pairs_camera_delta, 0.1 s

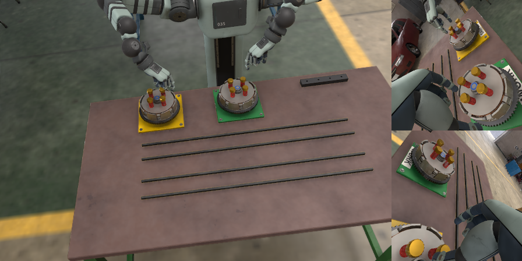R -121 -171 1303, 9 62 78, 91 27 -32, 35, tips 12 6 105, 12 72 106, 5 36 62, -9 34 55. L 234 -257 1291, 9 62 78, 90 -38 20, 40, tips 13 -4 104, 13 -76 105, 6 -36 61, -8 -34 54. Base. Camera 1052, -9 -62 -78

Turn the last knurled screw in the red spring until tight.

R: position x=+1 y=+0 z=+0 rotation rx=+0.0 ry=-0.1 rz=+0.1 grip=+1 thumb thumb_x=+0 thumb_y=+0 thumb_z=+0 index index_x=+0 index_y=+0 index_z=+0 middle middle_x=+0 middle_y=+0 middle_z=-1 ring ring_x=+0 ring_y=+0 ring_z=-1 | L: position x=+50 y=-14 z=-8 rotation rx=+0.3 ry=+0.0 rz=-0.2 grip=+2 thumb thumb_x=+0 thumb_y=+1 thumb_z=+0 index index_x=+0 index_y=-1 index_z=+0 middle middle_x=+0 middle_y=+0 middle_z=+1 ring ring_x=+0 ring_y=+0 ring_z=+1 | base forward=+0 left=+0 turn_left=+0.0
